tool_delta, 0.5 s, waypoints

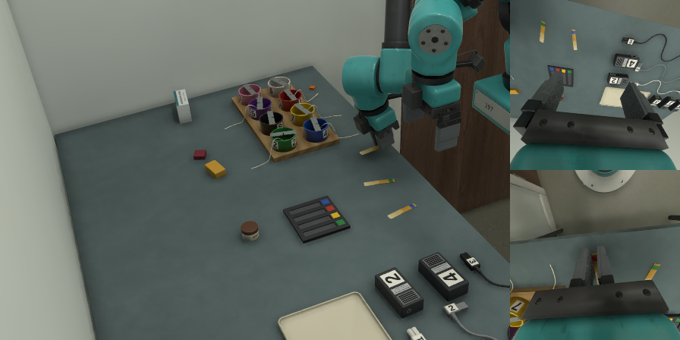R 206 878 1276, 24 96 11, 40 0 -92, 11. L 241 664 991, 0 100 0, 34 0 -94, 94. Camera 1712, -6 59 81, 99 10 0

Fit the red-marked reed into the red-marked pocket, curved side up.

R430542456500500500498 L500500500
